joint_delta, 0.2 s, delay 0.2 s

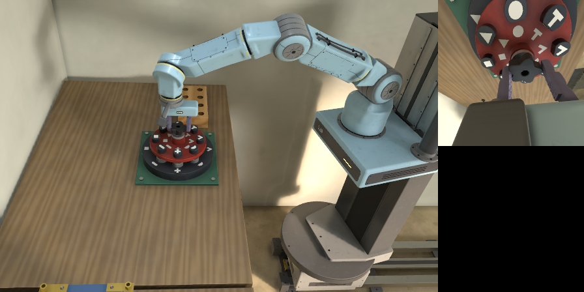R joints -5 58 -22 61 -1 76 68, 722 -56 128, 0 0 -100, -97 26 0, 46. Torso joints 580. Camera 926 880 880, -28 -71 -65, -95 30 7

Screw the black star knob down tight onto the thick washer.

R447509363541620514938491
